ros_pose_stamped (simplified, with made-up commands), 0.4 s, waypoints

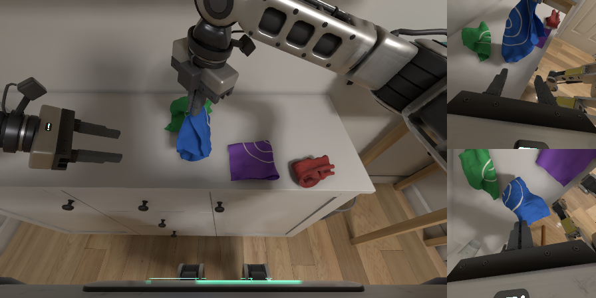R 415 63 1016, 6 30 -95, -64 -72 -27, 3. L 352 237 966, 29 -70 -65, -94 -35 -4, 56. Base. Head 0 54. Camera 113 0 1286, 58 0 -81, 0 -100 0
right_pose: {position: {x: 0.4150, y: 0.0626, z: 1.0157}, orientation: {x: -0.928, y: 0.339, z: 0.021, w: 0.151}}
right_gripper: {position: 0.0026}
left_pose: {position: {x: 0.3515, y: 0.2373, z: 0.9661}, orientation: {x: 0.741, y: -0.524, z: 0.355, w: 0.225}}
left_gripper: {position: 0.0564}
base: {forward: 0.0000, left: 0.0000, turn_left: 0.000}
head: {pan: 0.000, tilt: 0.948}

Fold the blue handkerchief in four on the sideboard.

right_pose: {position: {x: 0.4320, y: 0.0717, z: 1.0357}, orientation: {x: -0.909, y: 0.395, z: 0.059, w: 0.123}}
right_gripper: {position: 0.0000}
left_pose: {position: {x: 0.3349, y: 0.2360, z: 0.9613}, orientation: {x: 0.781, y: -0.423, z: 0.405, w: 0.218}}
left_gripper: {position: 0.0604}
